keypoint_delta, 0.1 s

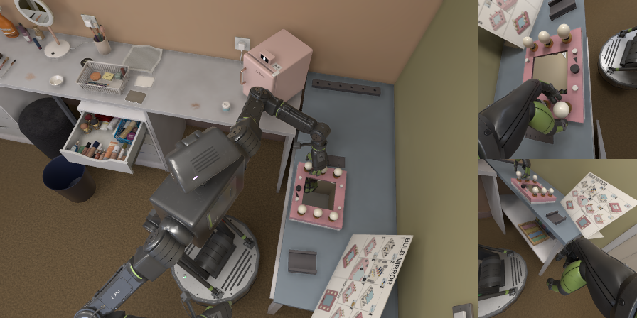R -69 1321 134, -4 96 27, 96 -3 28, 26, tips 15 18 124, 15 75 126, 6 43 74, -10 40 66, -21 39 59. L 323 1351 730, -13 93 34, -33 -37 87, 42, tips 15 -18 124, 24 -76 125, 7 -76 125, -10 -40 64, -21 -39 58. Base. Camera 1441, 0 87 49, 100 0 0

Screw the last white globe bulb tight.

R500500500504500501495500499t500500500i500500500m500500500r500500500l499500500 L506500503480499491496499498t500500500i500500500m500500500r500500502l500500501 B500500500
